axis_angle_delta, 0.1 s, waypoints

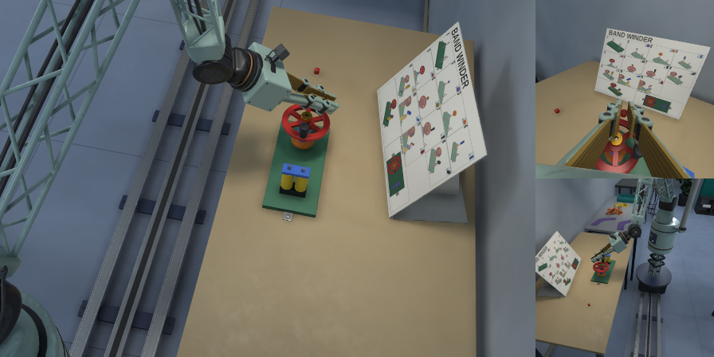R 878 300 170, 80 -18 -57, -22 -98 -1, 14. Base. Camera 194 -570 1331, 31 50 -80, 89 -45 7

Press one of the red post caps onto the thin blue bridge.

position: -7.8 -6.9 -0.2; rotation: -0.61 0.79 0.07 0.8; gripper: 0.1
base: 0.0 0.0 0.0
